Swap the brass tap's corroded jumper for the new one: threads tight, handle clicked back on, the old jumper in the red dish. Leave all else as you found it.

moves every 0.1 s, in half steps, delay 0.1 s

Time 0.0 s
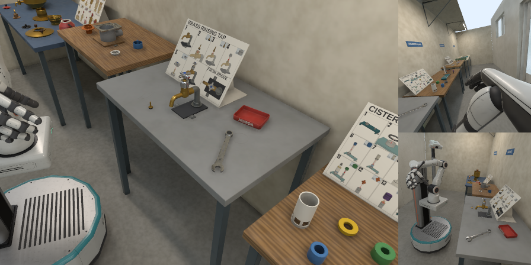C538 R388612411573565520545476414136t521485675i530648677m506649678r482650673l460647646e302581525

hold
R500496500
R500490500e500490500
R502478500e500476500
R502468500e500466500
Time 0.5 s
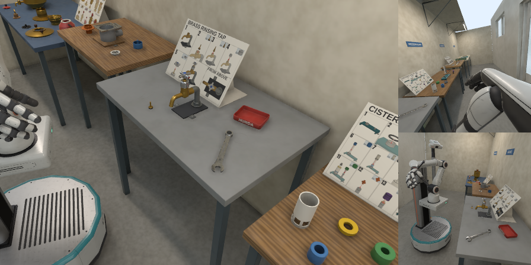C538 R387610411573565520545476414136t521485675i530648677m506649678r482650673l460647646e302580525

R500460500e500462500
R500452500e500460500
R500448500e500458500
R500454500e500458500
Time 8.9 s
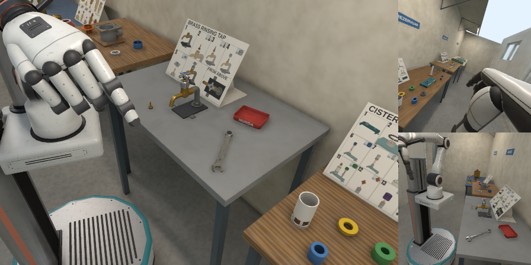C538 R459571355544589489557463427100t521484675i522648676m509562606r486557594l470556585e370524479

R513498452461498525500
R519490452459496525500
R529484457457492523500
R545482469460488521500
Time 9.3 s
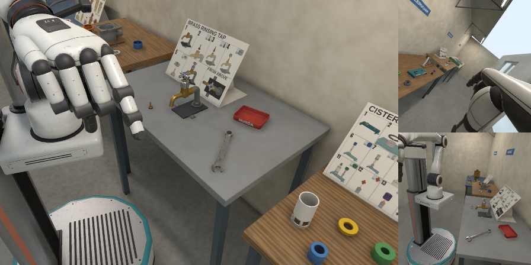C538 R461570343528589465567456440099t521484675i522648676m509562606r486557594l470556585e368522472

R562484493468484517500
R577496524480482512500
R585510554494480504500
R586520580508480500500
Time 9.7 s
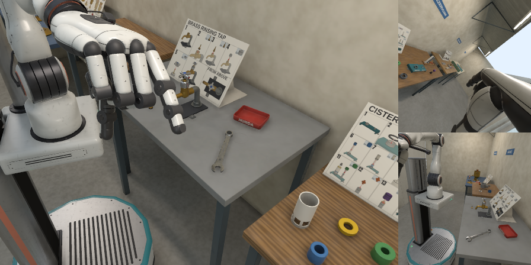C538 R474568343522584451578454458099t521484675i522648676m509562606r486557594l470556585e367520465

R582528596516480500500
R578532606520480500500
R571536612520480502500
R563534613522482503500
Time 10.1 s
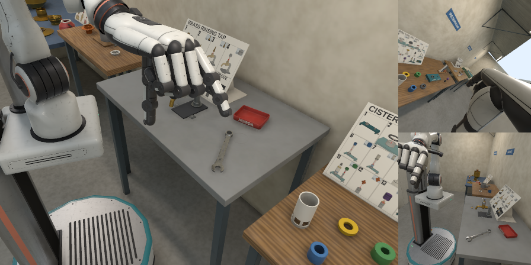C538 R491575363527589463585460465099t521484675i522648676m509562606r486557594l470556585e365519460

R557534617522482505500
R551534619522482507500
R545536621520484508500
R537534621520484508500
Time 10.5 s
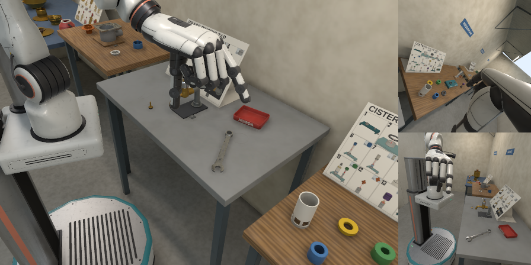C538 R503582388526594479590469471099t521484675i522648676m509562606r486557594l470556585e364519455

R529532621518486508500
R521530619518488510500
R515532618516488510500
R509530614514488510500
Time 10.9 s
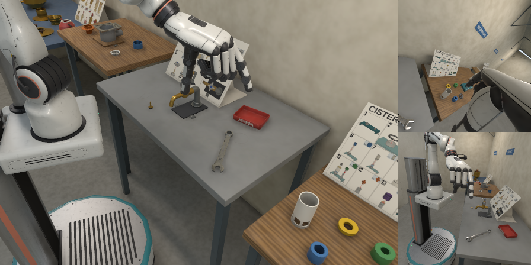C538 R508590414520598491595479477099t521484675i522648676m509562606r486557594l470556585e365518450

R503530612514490512500
R500526608512492512500
R496526606510492510500
R490524600508494510500
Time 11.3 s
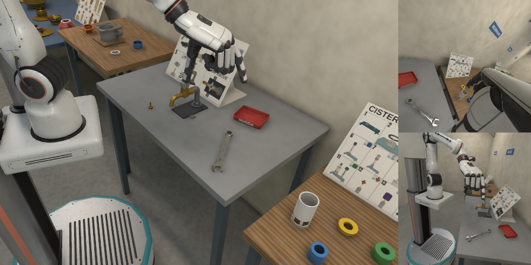C538 R508596438512599498598488482099t521484675i522648676m509562606r486557594l470556585e366517446

R486522596506494510500
R484520594506494510500
R482520588504496508500
R480518582504496508500
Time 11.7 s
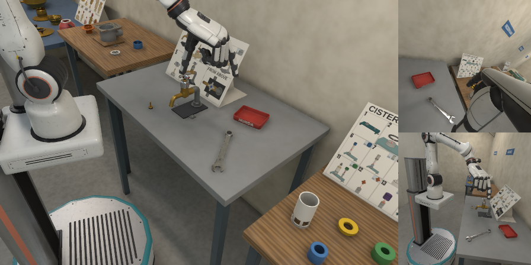C538 R505601459505600501599495486099t521484675i522648676m509562606r486557594l470556585e369517442

R478516578
R478512572502498504500
R476512569500498504500
R476510565500498504500
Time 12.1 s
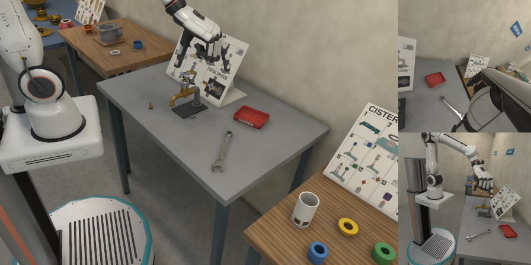C538 R500604475501600501599499487099t521484675i522648676m509562606r486557594l470556585e371517440

R477510561
R477508559502498502500
R477508555500496502500
R479504552
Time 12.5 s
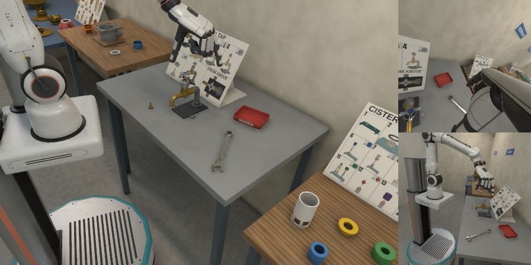C538 R495606489500600500599500488099t521484675i522648676m509562606r486557594l470556585e374517439

R479504548500498500500
R479504544500498498500
R479504540
R481502538500500498500
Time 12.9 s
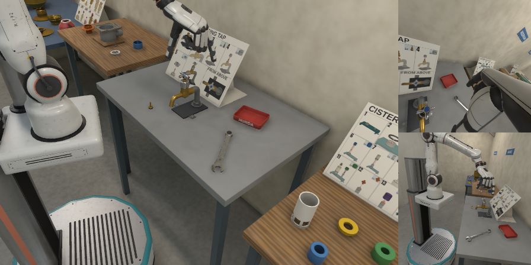C538 R490607499501600499599499490099t521484675i522648676m509562606r486557594l470556585e376516439

R483500534500500498500
R483500530
R485500526502498498500
R487500524
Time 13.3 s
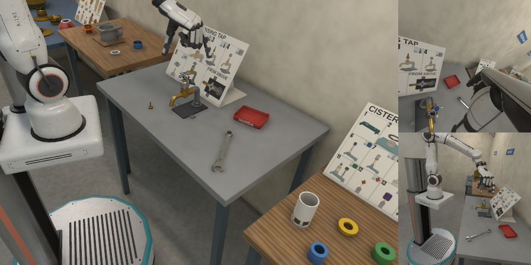C538 R487607506503600499599497490099t521484675i522648676m509562606r486557594l470556585e377516439

R488500520500498498500
R490500518500500498500
R490498514
R494498510
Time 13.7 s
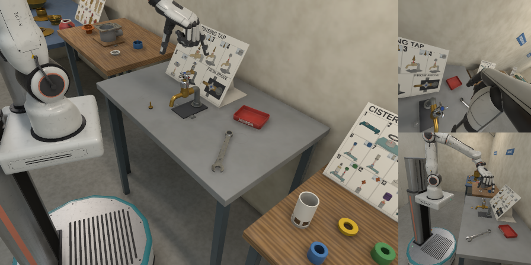C538 R484608511505600499599495490099t521484675i522648676m509562606r486557594l470556585e378516440

R496498506
hold
R498500500
hold
R500498498500498498500
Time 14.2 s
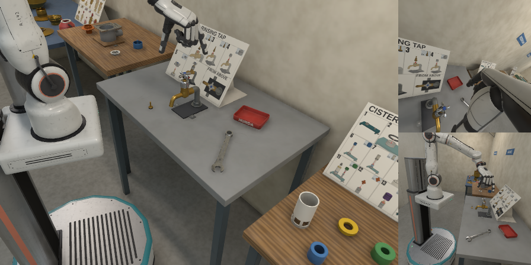C538 R484608512504600499599496490099t521484675i522648676m509562606r486557594l470556585e379516440

R500498498
hold
R498506498t500504501i500488502
R500524498t500510501i500483502
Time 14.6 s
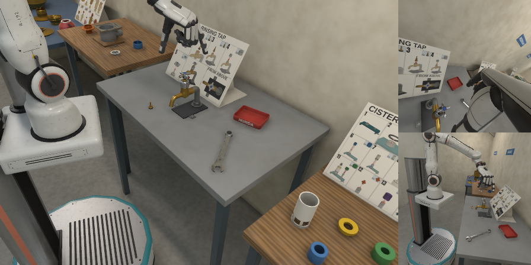C538 R484608512505600499599495491099t521484675i522648676m509562606r486557594l470556585e378516439

R500544498t500512501i500483501
R500562498t500513500i500487500
R498566496t500512500i500487500
R498554496t500512500i500487500
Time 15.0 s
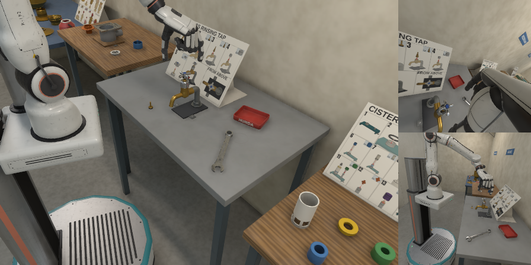C538 R484616512505600499599495491075t522498677i522627678m509562606r486557594l470556585e381516442

R498536498t500513500i500487495
R500516498t500512500i500488487
Rt500510500i502488480
Rt500509495i502489485
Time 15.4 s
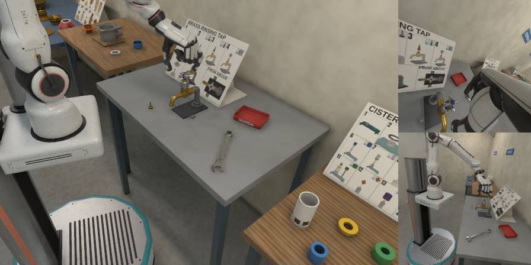C538 R484625512505600499599495491050t522514677i522608671m509562606r486557594l470556585e383516444

Rt500510487i502490493
Rt500509483i500497499
Rt500507486i500497500
R498498498t502509490
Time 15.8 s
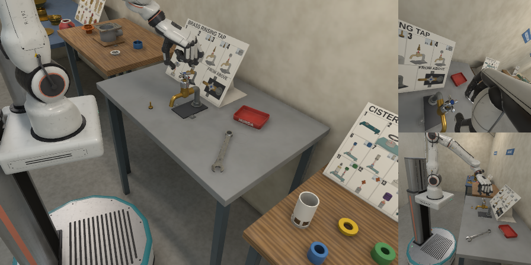C538 R484625512505600499599495491030t522528664i524596657m509562606r486557594l470556585e383516444

R498496498t500502501i500497499
Rt500507500i501491496m500500497r500501497l500500498
R500498498t500500498i500499500m500501500r499500500l500499500
Rt501501496m500500501r500500501l500500501
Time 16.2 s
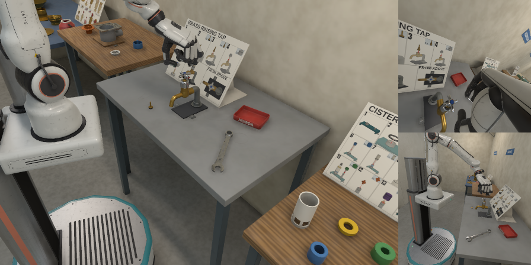C538 R483625512505600499599495491021t523534659i524592655m509562605r486557593l470556584e383516444

Rt501499498i499504502
R502508502t501503499
R508526514502500500500
R511542522
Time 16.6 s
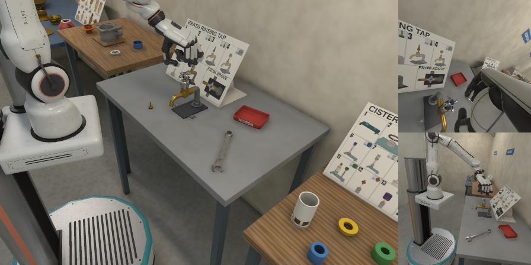C538 R484625512505600499599495491020t524536655i524594657m509562605r486557594l470556585e383516445

R509548522t500501500
R506546514t500504501i500496500
R504540506t500502500i500497499m500500499r500500499l501500499
R502530500t500501500i500498500m500501500r499500500l501500500
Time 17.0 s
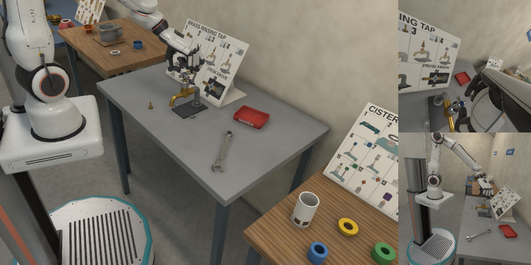C538 R486635517505600500599495491017t524539655i524593657m509562605r486557594l470556585e390517452

Ri500498499
Rt501505498i501494498m500500498r500500498l500500498
R498498498t501510496i502489495m500499495r500500496l501500496
Rr500500496
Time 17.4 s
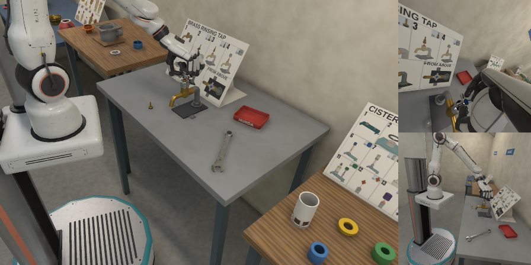C538 R486639517505600500599495491014t524541654i525590656m509562605r486557593l470556584e392517454

Rt501509497i501493497m500500495r500500496l501501496
Rt501508497m500500495r500500496l501501496
Rt501511497i501493499r500501496
Rt501512496i501492498m500500496r500501496l500501497
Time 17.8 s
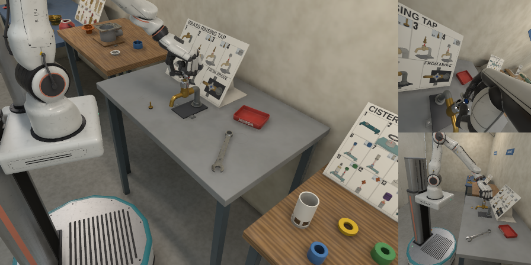C538 R485639517505600500599495491005t525545653i526583653m509561597r486557588l470557579e392517454

Rt501513496i501491498m500500496r500501496l500501497
Ri501490497m500500496r500501496l500501497
Rt501514495m500501497r500501497l500501497
Ri502491496m500502498r499501497
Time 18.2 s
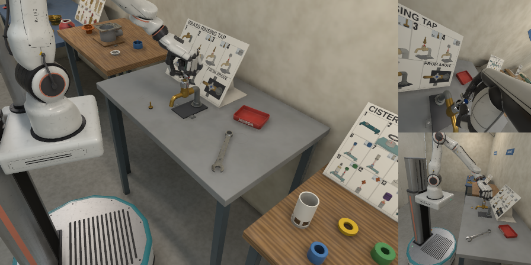C538 R486639517505600500599495491004t524546654i526582655m509561592r486558583l470558575e392517454

Rm500502498r499502498l500501498
hold
R502496498
R502488500r500502499
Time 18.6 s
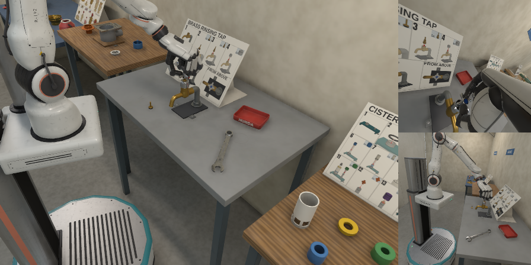C538 R486639517505600500599495491005t525546654i526582655m509563589r486560580l469559572e392517454

R504478500
R504462500
R494454492
R474462479500504500500
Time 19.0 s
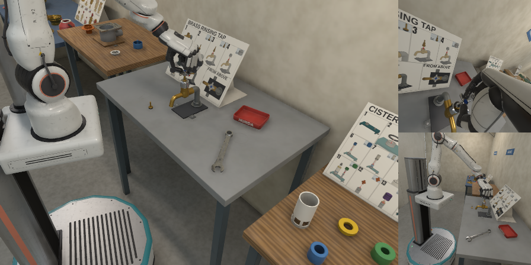C538 R486634517506600500599494491005t524547654i526582656m509563589r486561579l469559572e390517452

R449476465500510500500t502511496i501490495m500501499
R427490452500512500500
R413502440500518502500t503512495i502488494
R411508438500524502500t502514494
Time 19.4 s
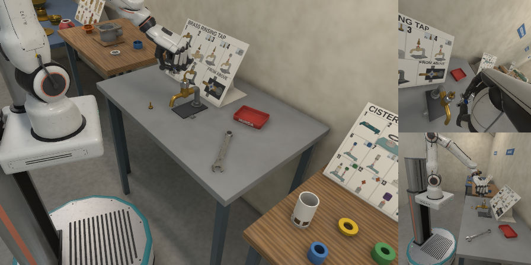C538 R474630509506600500598494483005t524547654i526582656m509564588r486561579l469559572e381516442

R413508440498532502500
R413506440498546502500
R423516446498554504500i502487494
R447546461498554504500
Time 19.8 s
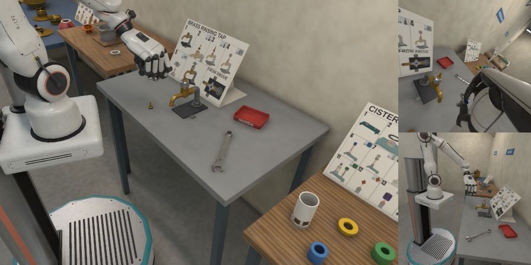C538 R455632496507600499590493456005t524547654i526582656m509564588r486561579l469559572e374517430

R476576481498544504500
R506594500496528504500
R526598513498516504500
R534598519500510502500
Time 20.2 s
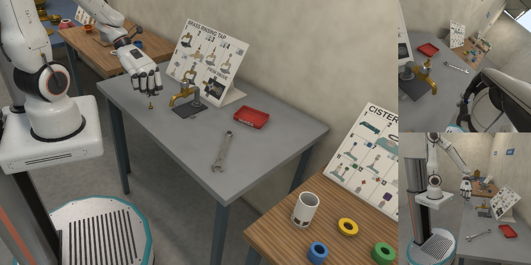C538 R452649493505600496574494433005t524547654i526582656m509564588r486561579l469559572e383516444

R532598517500510500500
R530594517500508500500
R526586515502506500500
R514570508502504498500
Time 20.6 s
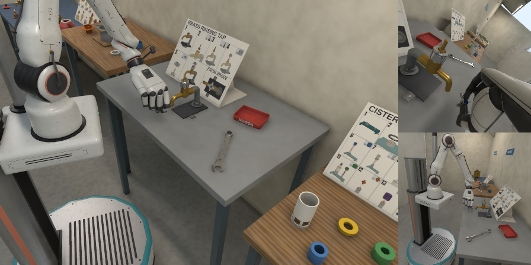C538 R459670497504600495569494428005t524547654i526582656m509564588r486561579l469559572e398521469

R504552502502502498500t502508497i502492496
R502534500t500501500i500498500
R500520498t500499500i500501500
R498508498t500499500i500502500
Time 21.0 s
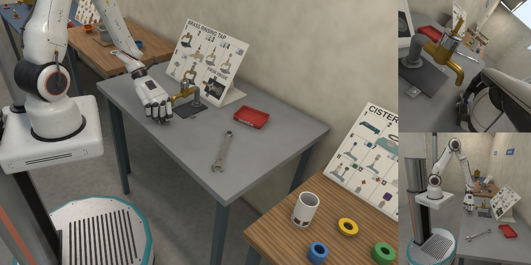C538 R460680498504600496568494427006t524546655i526583656m509564588r486561579l469559572e406527481

Rt500498500i500502500
Rt500497500i500502500
R500500498t500492501i499508500m500499505r500498503l501498503
Rt499490502i498511500m500499508r500499505l500498505
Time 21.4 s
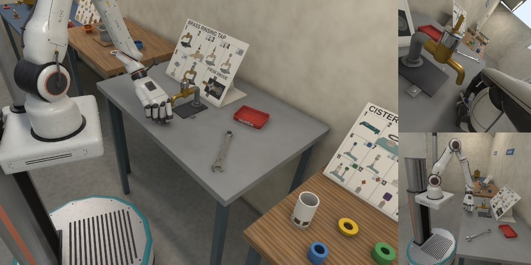C538 R460681498504600496568494427010t524544654i525586656m509564589r486561579l469559572e406527481

Rt500495500i499508500m500499508r500495507l501496506
R500492498t500500499i499502500m500500509r500498508l501498507
R500472500500502500500i500499500m500499508r500500506l501500505
R504450502500510500500t500499500i500502500m500499507r500501505l500501504
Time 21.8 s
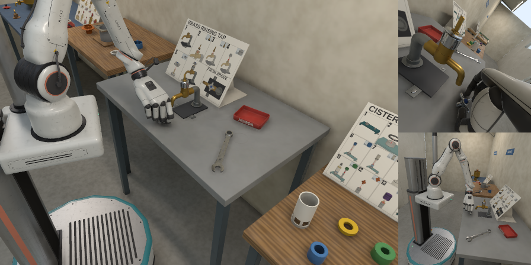C538 R460680498504600496568494427020t524537655i524595656m509563600r486557589l470555580e406527481

R510432510502524500500t499495500i499506500l500500503
R516424518502540500500r500500502
R517422524502552500500t500497500r500499502
R521420530502560500500l501500501
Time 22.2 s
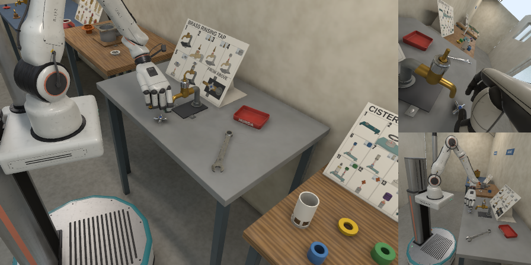C538 R462665501504600496551495414027t523533655i523600656m509562605r486558593l469555584e403524475

R521420530502562500500
R523422531502564502500
R523430531504564502500
R523438533504564502500
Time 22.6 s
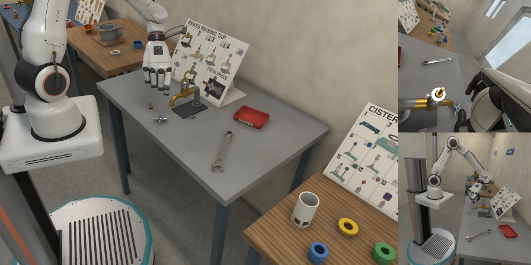C538 R467648508503600497507497400027t523533655i523601656m509562605r486557594l470555585e406525476

R523450533502564502500
R523462531502562502500
R525474531502562500500
R525486531502562500500
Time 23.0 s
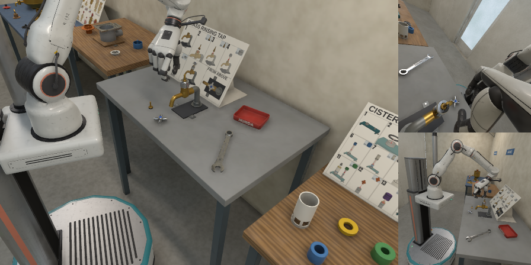C538 R472638516500600498461498408027t523533655i523601656m509562605r486557594l470555585e415530480

R525498531502564502500
R525504529502562502500
R525508529502562500500
R523512529502562500500
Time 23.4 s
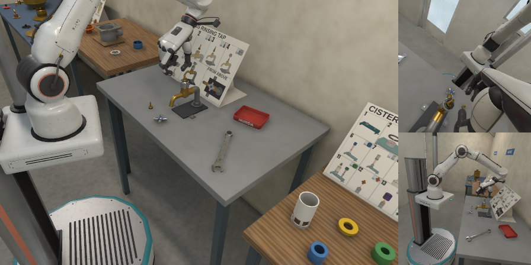C538 R477637523499600498424497435027t523533655i523601656m509562605r486557594l470555585e427539484

R525516525502562500500
R524522515504554500500
R518532494504534500500
R510532482504516500500
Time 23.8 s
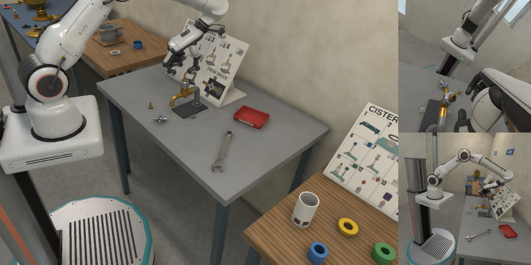C538 R482641528497600498404497472027t523533655i523601656m509562605r486557594l470555585e436546485

R504520484
hold
hold
R498498498
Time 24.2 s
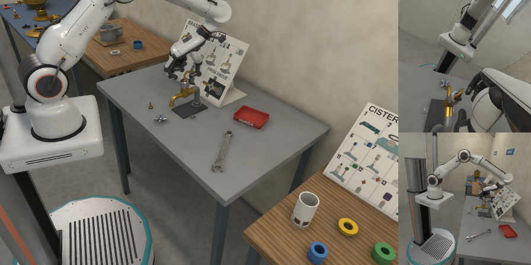C538 R483645526497600500403497476027t523533655i523601656m509562605r486557594l470555585e438546483

R498502492
R501508478
R501512466t500502500
R501512464t500505499i500497499m500500499r500501499l500500499
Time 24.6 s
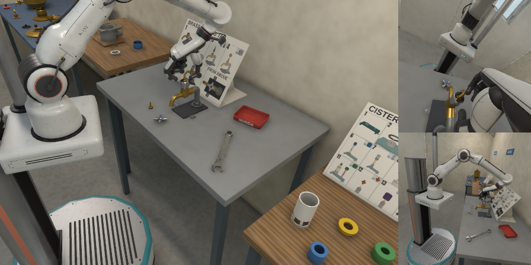C538 R483647523497600500403497476027t523533655i523601656m509562605r486557594l470555585e438546482

R501508470t500502500i500497500m499500500r500501500l501500500
R500502482t500504499i500497499m500500499r500500499l500500499
Rt500499500i500500501m500500501r499500500l500500501
Rt501500500
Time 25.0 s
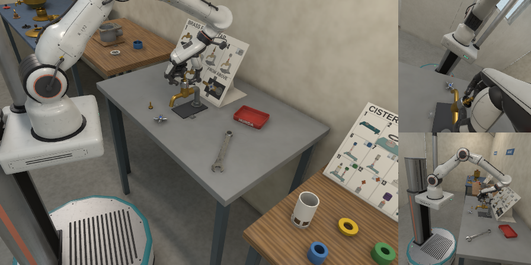C538 R484648519497600500403497476023t523536654i524598656m509562605r486557593l470555584e438544480

Rt501499500i500497500r500500501
Ri501495500
Ri500495500
Ri500495500
Ri500495500
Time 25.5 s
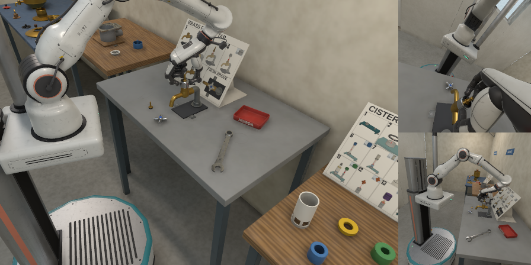C538 R484648519497600500403497476022t523534654i524594657m509562606r486557594l470555585e438544480

Ri501495500
Ri501495500
Ri501495500
Rt500505500i500498499m500500499r500500499l500500499
Rt501509498i501495497m500500496r500500496l501500496
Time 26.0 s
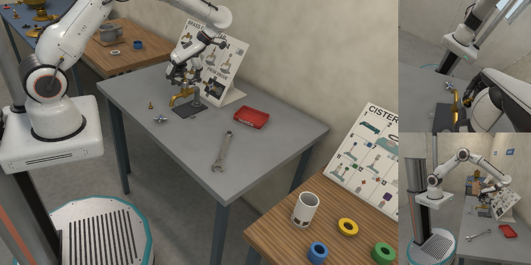C538 R484648519497600500403497476020t524534654i525588657m509562606r486557594l470555585e438544480

Rt501513497i501491495m500499495
Rm500500495r500500496l501501496
Rt502513496i502489495m500500495r500500496l501501496
Rm500500496r500500496
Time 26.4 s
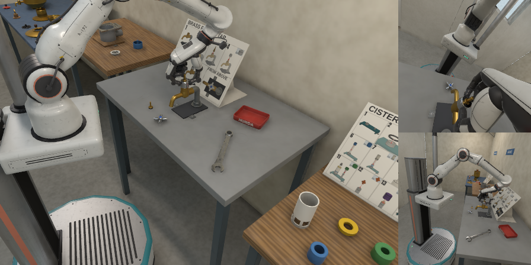C538 R484648519497600500403497476017t523537654i525588656m509562600r486557589l470556580e438544480

Rm500500496r500501496l500501497
Rt502512497m500500496r500501496l500501497
Rm500500496r500501496l500501497
R498498496500494500500t501511497i501490496m500500496r499501496l500501497
